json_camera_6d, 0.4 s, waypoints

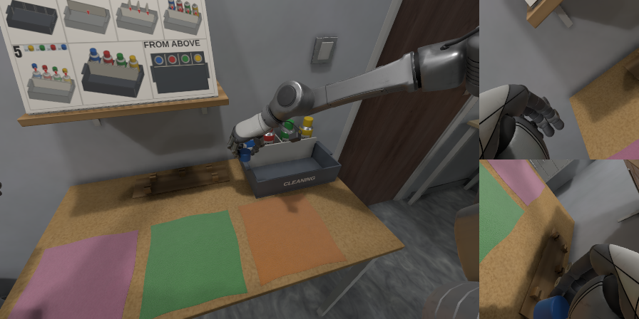R 20 -22 632, -4 53 85, -100 5 -8, 29, tips 15 29 134, 24 74 136, 6 74 135, -11 67 131. L -496 91 364, -13 82 56, 40 56 -72, 69, tips 12 -8 134, 25 -93 135, 6 -93 135, -11 -94 131. Base. Head -15 38. Camera 546, 0 -79 -62
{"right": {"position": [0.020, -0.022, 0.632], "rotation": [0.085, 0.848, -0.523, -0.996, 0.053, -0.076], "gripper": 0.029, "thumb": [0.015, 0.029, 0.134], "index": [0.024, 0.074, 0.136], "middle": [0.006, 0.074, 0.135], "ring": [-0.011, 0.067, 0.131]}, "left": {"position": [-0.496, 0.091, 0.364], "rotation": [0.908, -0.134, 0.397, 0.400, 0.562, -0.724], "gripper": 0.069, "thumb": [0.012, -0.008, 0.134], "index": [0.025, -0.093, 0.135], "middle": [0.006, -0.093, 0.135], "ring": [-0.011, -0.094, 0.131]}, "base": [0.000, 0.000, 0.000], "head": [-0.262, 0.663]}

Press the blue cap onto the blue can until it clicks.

{"right": {"position": [0.057, -0.103, 0.676], "rotation": [0.062, 0.849, -0.524, -0.998, 0.039, -0.053], "gripper": 0.014, "thumb": [0.017, 0.063, 0.121], "index": [0.022, 0.050, 0.127], "middle": [0.006, 0.061, 0.131], "ring": [-0.012, 0.068, 0.131]}, "left": {"position": [-0.496, 0.091, 0.364], "rotation": [0.908, -0.134, 0.397, 0.399, 0.562, -0.725], "gripper": 0.069, "thumb": [0.012, -0.008, 0.134], "index": [0.025, -0.093, 0.135], "middle": [0.006, -0.093, 0.135], "ring": [-0.011, -0.094, 0.131]}, "base": [0.000, 0.000, 0.000], "head": [-0.262, 0.663]}
